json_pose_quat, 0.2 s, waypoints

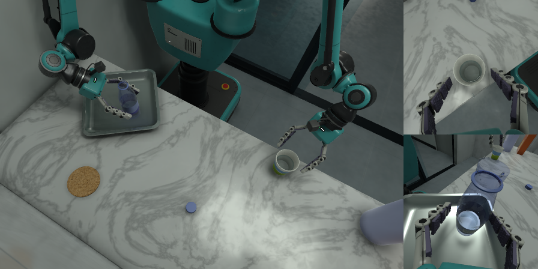R 475 30 68, -30 75 -59, 93 38 1, 92. L 374 579 74, 48 -21 -85, -40 -91 0, 94. Camera 810 459 821, -42 -19 -89, -50 86 5
{"right": {"position": [0.475, 0.030, 0.068], "rotation": [0.376, -0.495, -0.741, -0.256], "gripper": 0.092}, "left": {"position": [0.374, 0.579, 0.074], "rotation": [0.057, 0.941, -0.199, 0.268], "gripper": 0.094}}

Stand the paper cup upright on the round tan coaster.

{"left": {"position": [0.392, 0.571, 0.042], "rotation": [0.054, 0.942, -0.199, 0.266]}}
